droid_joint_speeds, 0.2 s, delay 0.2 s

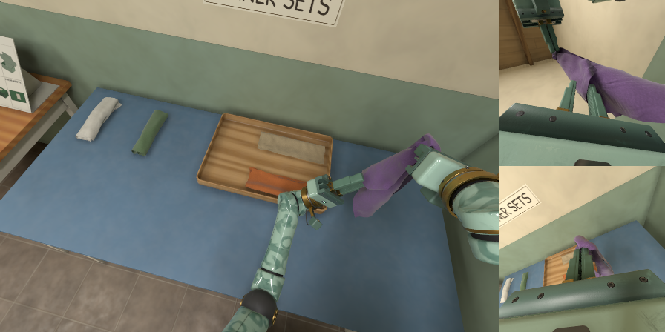R joints 114 19 -61 106 104 -139 134, 546 -71 519, 87 0 -50, -11 -98 -19, 2. L joints 40 -18 0 74 141 -78 -162, 573 -29 345, 16 -67 72, 18 -70 -69, 22. Torso joints 288. Base. Camera 215 200 874, 53 8 -85, 22 -97 5

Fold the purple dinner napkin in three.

[0.00, 0.00, 0.00, -0.01, 0.00, 0.00, 0.00, 0.96, -0.06, 0.08, -0.13, 0.14, 0.03, 0.15, -0.02, 0.85, -0.001, 0.000, 0.000, 0.00]
